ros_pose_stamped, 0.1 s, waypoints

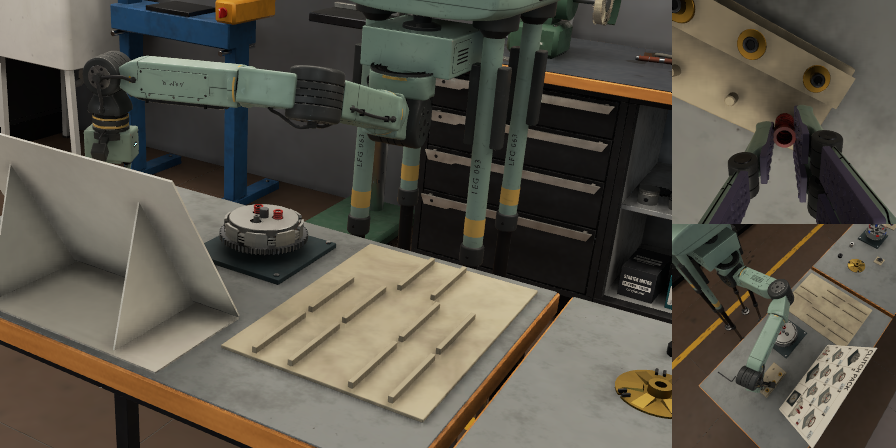R 705 -330 39, 0 0 -100, 46 -89 0, 15. Base. Camera 1826 771 655, -80 -45 -38, -51 86 5
pose: {position: {x: 0.7049, y: -0.3300, z: 0.0395}, orientation: {x: 0.972, y: 0.235, z: 0.000, w: 0.001}}
gripper: {position: 0.0146}
base: {forward: 0.0000, left: 0.0000, turn_left: 0.000}

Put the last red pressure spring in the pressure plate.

pose: {position: {x: 0.7050, y: -0.3299, z: 0.0819}, orientation: {x: 0.972, y: 0.235, z: 0.001, w: -0.002}}
gripper: {position: 0.0003}
base: {forward: -0.0003, left: 0.0000, turn_left: 0.000}
